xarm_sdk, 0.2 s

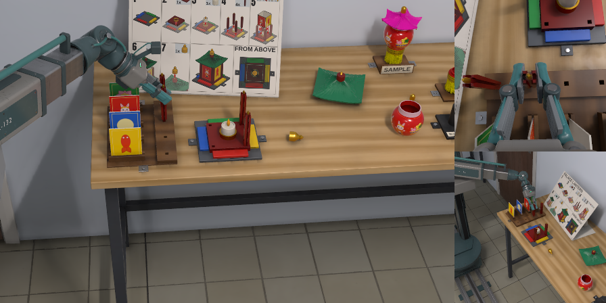R 513 495 101, 70 0 -72, 0 -100 0, 13. Base. Camera 458 -1062 1284, 11 74 -66, 99 -11 3
arm.set_servo_cartesian([512.7, 495.1, 100.7, -179.7, -44.0, -0.4])
arm.set_gripper_position(114)
base.move(0.0, 0.0, 0.0)

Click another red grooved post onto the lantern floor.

arm.set_servo_cartesian([532.8, 475.2, 136.0, -179.8, -44.0, -0.4])
arm.set_gripper_position(1)
base.move(-0.2, 0.0, 0.0)
